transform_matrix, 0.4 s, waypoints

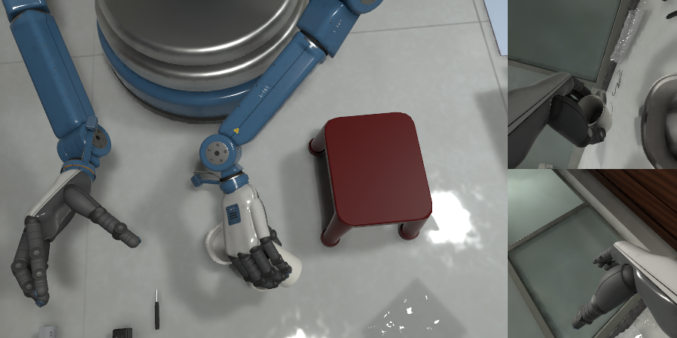R 726 -202 411, 82 57 8, 49 -76 43, 136, tips 21 -16 175, 30 148 177, 6 149 178, -18 150 173, -40 147 146. L 720 116 146, 44 56 -70, -89 24 -37, 69, tips 22 -22 177, 30 -113 178, 5 -112 178, -18 -106 173, -39 -108 155. Camera 839 87 1155, -32 1 -95, 9 100 -2
right matrix: -0.305 0.485 0.820 0.726 0.316 -0.760 0.567 -0.202 0.898 0.432 0.078 0.411; gripper: 0.136; thumb: 0.021 -0.016 0.175; index: 0.030 0.148 0.177; middle: 0.006 0.149 0.178; ring: -0.018 0.150 0.173; little: -0.040 0.147 0.146
left matrix: 0.037 -0.895 0.445 0.720 -0.795 0.243 0.555 0.116 -0.605 -0.374 -0.703 0.146; gripper: 0.069; thumb: 0.022 -0.022 0.177; index: 0.030 -0.113 0.178; middle: 0.005 -0.112 0.178; ring: -0.018 -0.106 0.173; little: -0.039 -0.108 0.155

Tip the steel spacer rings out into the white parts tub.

right matrix: -0.306 0.485 0.819 0.726 0.317 -0.760 0.568 -0.202 0.898 0.433 0.079 0.411; thumb: 0.021 -0.015 0.175
left matrix: -0.068 -0.852 0.518 0.710 -0.706 0.408 0.579 0.094 -0.705 -0.326 -0.630 0.146; gripper: 0.055; thumb: 0.024 -0.049 0.171; index: 0.029 -0.093 0.175; middle: 0.006 -0.103 0.176; ring: -0.018 -0.105 0.173
